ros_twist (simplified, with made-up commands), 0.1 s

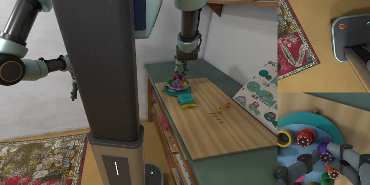R 534 -292 105, 0 -1 -100, 57 -82 0, 9, tips 0 -13 145, 12 13 146, -12 13 146. L 160 282 110, 0 0 -100, -17 -99 0, 126, tips 0 75 145, 12 -74 147, -12 -74 147. Base. Camera -497 -170 608, 83 16 -54, 16 -99 -4

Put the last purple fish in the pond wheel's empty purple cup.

right_twist: {linear: {x: 0.001, y: 0.002, z: -0.016}, angular: {x: 0.00, y: 0.00, z: 0.00}}
right_gripper: {position: 0.000}
right_thumb: {thumb_x: 0.000, thumb_y: 0.000, thumb_z: 0.000}
right_index: {index_x: 0.000, index_y: 0.000, index_z: 0.000}
right_middle: {middle_x: 0.000, middle_y: 0.000, middle_z: 0.000}
left_twist: {linear: {x: 0.000, y: 0.000, z: 0.000}, angular: {x: 0.00, y: 0.00, z: 0.00}}
left_gripper: {position: 0.126}
left_thumb: {thumb_x: 0.000, thumb_y: 0.000, thumb_z: 0.000}
left_index: {index_x: 0.000, index_y: 0.000, index_z: 0.000}
left_middle: {middle_x: 0.000, middle_y: 0.000, middle_z: 0.000}
cmd_vel: {linear: {x: 0.000, y: 0.000}, angular: {z: 0.00}}
